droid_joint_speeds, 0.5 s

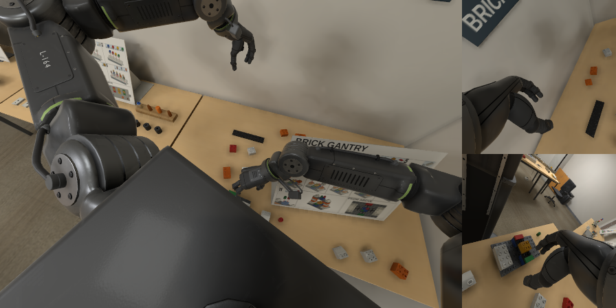R joints 80 14 -107 115 98 -47 -43, 253 81 910, -1 -1 -100, -70 72 0, 53, tips 13 7 105, 20 73 105, 5 72 106, -9 33 55, -18 32 50. L joints 129 73 -121 114 84 -60 33, 511 310 1126, 0 0 -100, -98 18 0, 45, tips 12 -10 104, 20 -68 105, 5 -68 105, -8 -34 55, -18 -33 50. Torso joints 765. Base. Camera 105 42 1416, 38 29 -88, 61 -79 0

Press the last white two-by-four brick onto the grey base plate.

[-0.05, 0.02, 0.01, -0.01, -1.01, 0.13, 1.61, 0.33, 0.000, 0.000, 0.000, 0.000, 0.000, 0.000, 0.000, 0.000, 0.000, 0.000, 0.000, 0.000, 0.000, 0.000, 0.000, 0.00, 0.00, 0.00, 0.00, 0.00, 0.00, 0.00, 0.44, 0.000, 0.000, 0.000, 0.000, 0.000, 0.000, 0.000, 0.000, 0.000, 0.000, 0.000, 0.000, 0.000, 0.000, 0.000, 0.000, 0.000, 0.000, 0.000]
